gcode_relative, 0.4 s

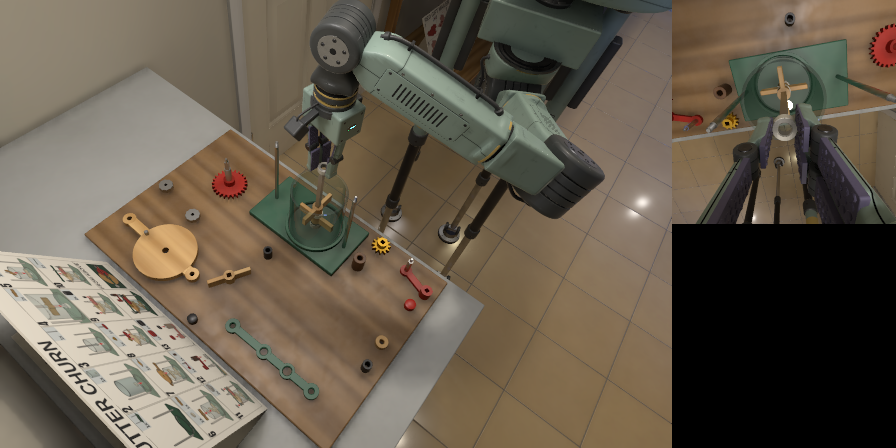R 584 -267 224, 0 0 -100, -45 -89 0, 20. Base. Camera 1068 -128 807, -54 -11 -84, -36 93 11

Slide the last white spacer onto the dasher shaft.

G91 G1 X3.0 Y-2.1 Z-8.0 A0.0 B0.0 C0.0 S10.6
